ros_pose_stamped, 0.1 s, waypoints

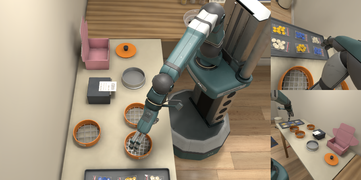R 586 327 964, 0 0 -100, 86 51 0, 96, tips 15 -32 110, 21 125 111, 4 127 111. Base. Camera 824 740 1904, -25 -54 -80, -92 40 1
pose: {position: {x: 0.5862, y: 0.3266, z: 0.9642}, orientation: {x: -0.497, y: -0.868, z: 0.001, w: 0.001}}
gripper: {position: 0.0960}
thumb: {thumb_x: 0.0151, thumb_y: -0.0322, thumb_z: 0.1100}
index: {index_x: 0.0210, index_y: 0.1253, index_z: 0.1109}
middle: {middle_x: 0.0039, middle_y: 0.1268, middle_z: 0.1109}
base: {forward: 0.0000, left: 0.0000, turn_left: 0.000}

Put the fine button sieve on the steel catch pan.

pose: {position: {x: 0.6006, y: 0.2968, z: 0.9142}, orientation: {x: -0.519, y: -0.855, z: 0.001, w: 0.001}}
thumb: {thumb_x: 0.0151, thumb_y: -0.0333, thumb_z: 0.1087}
index: {index_x: 0.0211, index_y: 0.1262, index_z: 0.1100}
middle: {middle_x: 0.0039, middle_y: 0.1280, middle_z: 0.1105}
base: {forward: 0.0000, left: 0.0000, turn_left: 0.001}
